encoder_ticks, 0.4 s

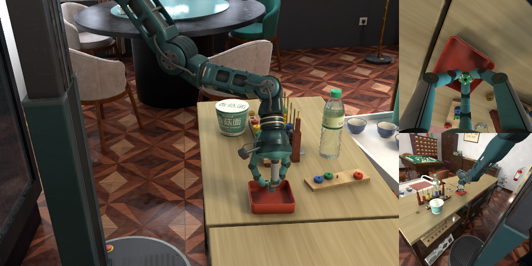R joints 30 30 53 -38 -68 -107, 469 -300 853, 0 0 -100, 5 100 0, 21, tips 0 -19 152, 17 10 152, -17 10 152. Torso joints 794. Base. Camera 222 -1224 1492, 6 89 -46, 100 -9 -4
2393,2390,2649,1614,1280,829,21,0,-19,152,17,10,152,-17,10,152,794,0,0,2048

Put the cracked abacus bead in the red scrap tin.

2392,2427,2498,1577,1368,912,6,0,-14,150,10,6,149,-10,6,150,794,0,0,2048
